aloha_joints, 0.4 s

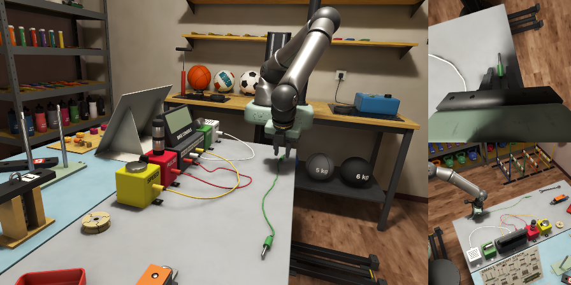R joints -38 56 -40 98 42 68 168, 482 106 30, -40 7 -91, 18 98 0, 28. Torso joints 519. Base. Camera 1398 118 347, -91 -26 -32, -29 95 5
[-0.663, 0.971, -0.697, 1.717, 0.727, 1.190, 2.934, 0.25, 0.519, 0.000, 0.000, 0.000]

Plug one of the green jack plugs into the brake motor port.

[-0.655, 0.995, -0.683, 1.711, 0.742, 1.171, 2.926, 0.25, 0.519, 0.000, 0.000, -0.001]
